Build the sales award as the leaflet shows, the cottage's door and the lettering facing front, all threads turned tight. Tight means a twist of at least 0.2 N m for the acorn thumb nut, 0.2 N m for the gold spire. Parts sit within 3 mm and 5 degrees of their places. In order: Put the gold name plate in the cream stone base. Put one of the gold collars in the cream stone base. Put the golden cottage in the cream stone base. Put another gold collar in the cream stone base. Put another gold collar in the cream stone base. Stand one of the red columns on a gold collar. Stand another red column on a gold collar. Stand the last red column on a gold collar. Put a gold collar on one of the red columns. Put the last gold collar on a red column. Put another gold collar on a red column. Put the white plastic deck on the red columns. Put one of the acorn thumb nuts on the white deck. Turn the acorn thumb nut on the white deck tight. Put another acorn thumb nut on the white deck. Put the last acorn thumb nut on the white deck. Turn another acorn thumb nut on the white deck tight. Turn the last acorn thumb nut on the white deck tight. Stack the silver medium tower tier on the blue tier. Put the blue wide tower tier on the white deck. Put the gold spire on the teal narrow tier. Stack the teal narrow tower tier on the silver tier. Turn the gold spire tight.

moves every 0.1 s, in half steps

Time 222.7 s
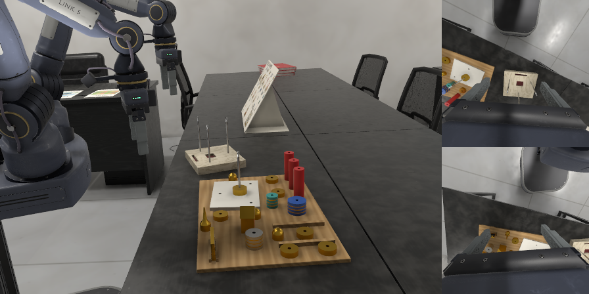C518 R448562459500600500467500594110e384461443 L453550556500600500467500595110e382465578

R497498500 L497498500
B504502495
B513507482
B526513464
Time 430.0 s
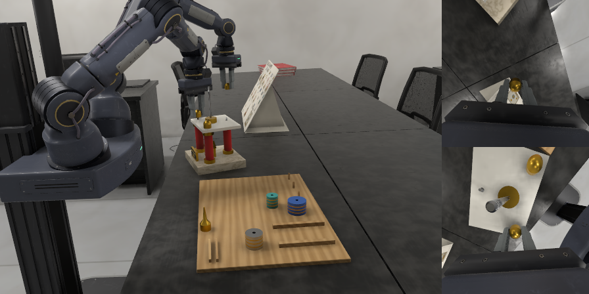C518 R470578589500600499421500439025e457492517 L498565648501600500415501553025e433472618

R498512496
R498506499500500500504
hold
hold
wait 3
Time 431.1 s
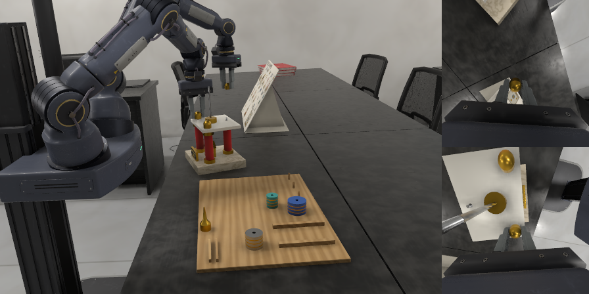C518 R470579589500600499402500481025e454489519 L498565648501600500415501553025e433472618

R497504498501614498500
R497504498500612500500e478488516
R497504498500614500500
R497504498501614498500
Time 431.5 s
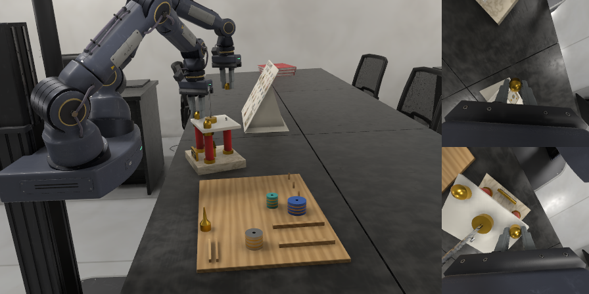C518 R470579589500600499417500556024e449486522 L498565648501600500415501553025e433472618

R497504498500614497500
R497504498498612499500
R497502498500612500500
R496502499501610498500
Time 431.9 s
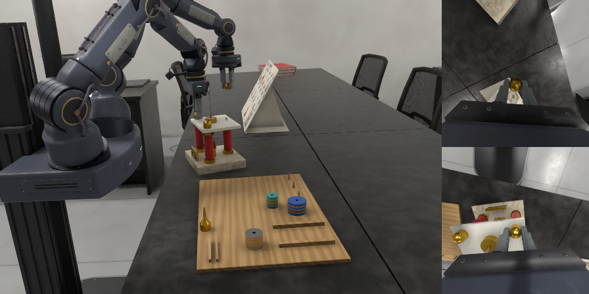C518 R470579589500600499481501598024e442483526 L498565648501600500415501553025e433472618

R496502499501612498500
R496502499500612500500e475496521
R496502499500614500500
R496502499501612498500
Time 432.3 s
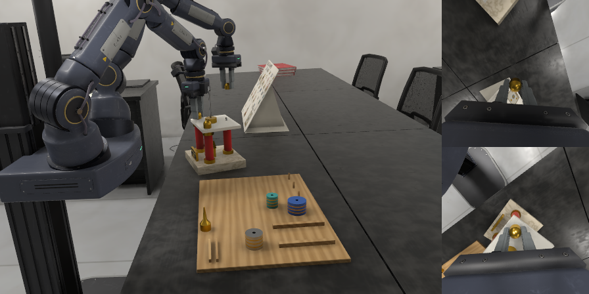C518 R470579589500600499556501583024e436481530 L498565648501600500415501553025e433472618

R496502499501612498500
R497502500500606497510
R497502500500570500509
R497502500501532498500
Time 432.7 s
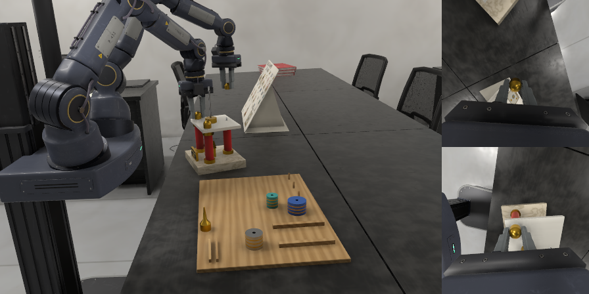C518 R470579589500600499596501530031e431481534 L498565648501600500415501553025e433472618

R498498499501508498500
R497490498
hold
R498494499
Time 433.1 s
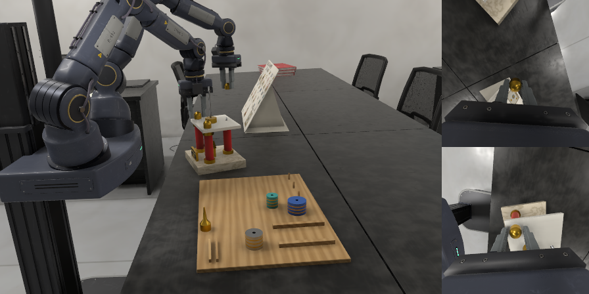C518 R470579589500600499597500526033e430480534 L498565648501600500415501553025e433472618

hold
hold
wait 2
R498500499502458501500
R498500499502414501500
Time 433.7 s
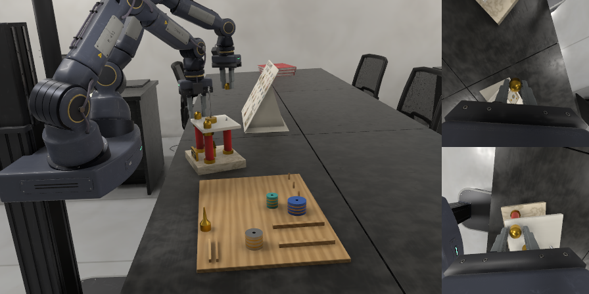C518 R470579589500600500594500535033e431480533 L498565648501600500415501553025e433472618

R500498497500392500500
R497498498500390500500
R497498498500390500500
R500500497500390500500
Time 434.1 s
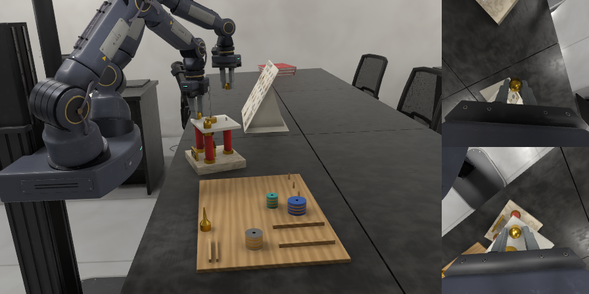C518 R470579589500600500542500591033e437481529 L498565648501600500415501553025e433472618

R498500499500390500500e536512477
R498500499500390500500
R497498498500390500500
R497498498500390500500
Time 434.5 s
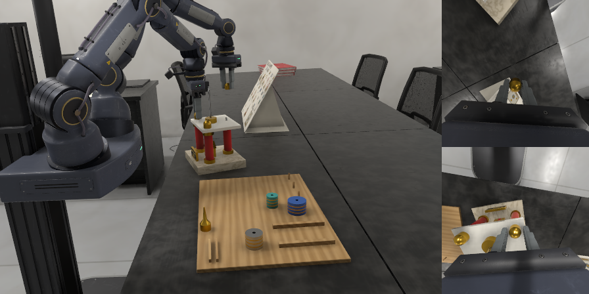C518 R470579589500600500476500597033e444483525 L498565648501600500415501553025e433472618

R497498498500388500500
R498498499500390500500
R500498497500390500500
R498500499500390500500
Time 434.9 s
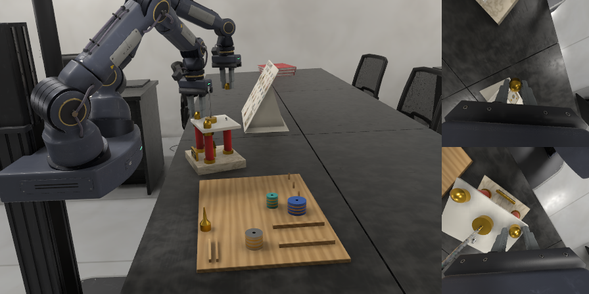C518 R470579589500600500410500543033e449486521 L498565648501600500415501553025e433472618

R497500498500392500500
R498500499500388500500
R500498497500392500500
R498498499500392500500e529524484
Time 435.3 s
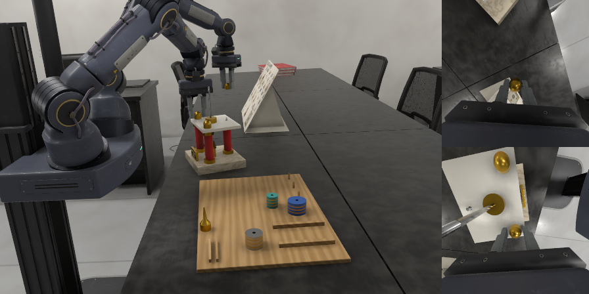C518 R470579589500600500405500468033e455490518 L498565648501600500415501553025e433472618

R497498498500390500500
R497500498500390500500
R498500499500388500500
R498500499500392500500
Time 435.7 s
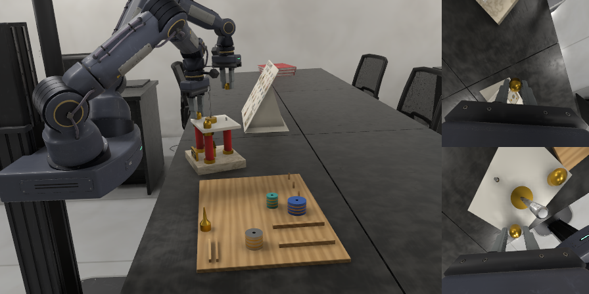C518 R470579589500600500456500410033e460494515 L498565648501600500415501553025e433472618

R498498499500390500500
R497498498500392500500
R498498499500392500500e523530489
R498498499500392500500
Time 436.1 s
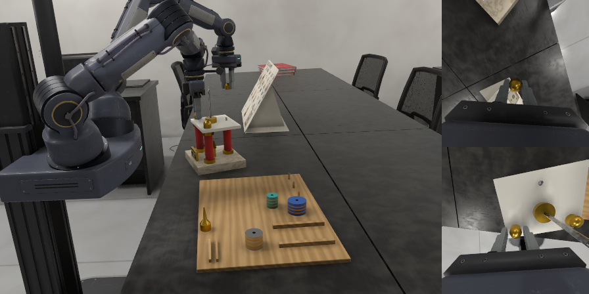C518 R470579589500600500522500402033e464499514 L498565648501600500415501553025e433472618

R500500497500392500500
R497498498501398498487
R497498498500432500500
R497498498500478500500
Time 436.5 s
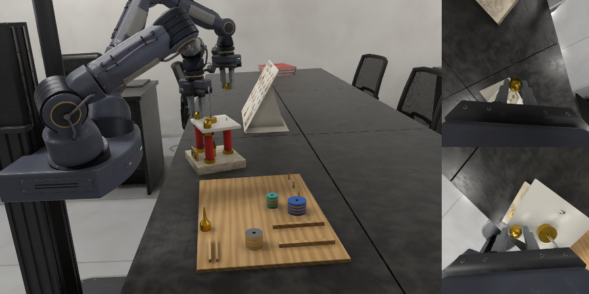C518 R470579589500600500583500445033e466503512 L498565648501600500415501553025e433472618

R498500499500540500500
R498498499501588498500
R498498499502612501500
R498498499502618501500e487482508
